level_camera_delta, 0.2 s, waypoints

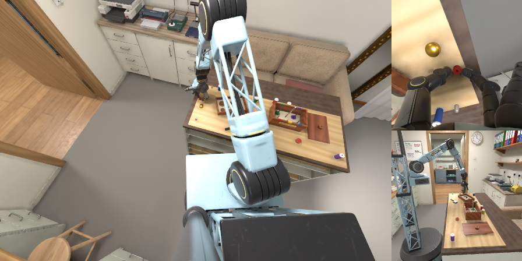R 36 915 722, 0 100 0, -74 0 67, 22, tips 0 -24 176, 30 125 157, 0 21 178, -30 124 157. Camera 952, 0 90 43, 100 0 0

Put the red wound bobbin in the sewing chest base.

R500505501500500500480t500506500i500500500m500494500r500500500
